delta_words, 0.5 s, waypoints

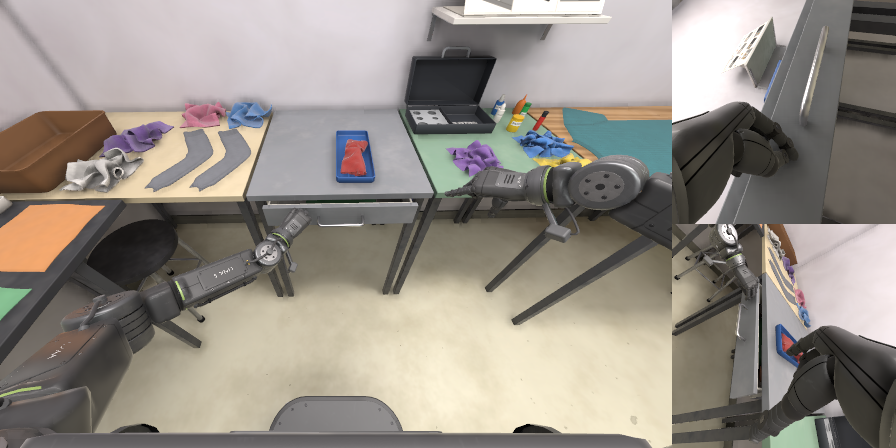R 288 355 370, 0 91 42, -87 -21 44, 60, tips 13 -10 103, 13 88 104, 5 37 62, -9 34 55, -18 33 50. L -102 553 508, -1 56 83, -71 59 -40, 0, tips 10 -45 100, 18 -38 102, 5 -37 56, -8 -35 51, -18 -34 46. Base. Head 0 49. Camera 1268, 0 75 66, 100 0 0

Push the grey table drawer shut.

R away 1 close 1t500501500i500502500m500500499r500500499l500500500 L left 2 down 2 away 16 tipaway 0t503478483i507526479m500500499r500500499l500500500 B500500500
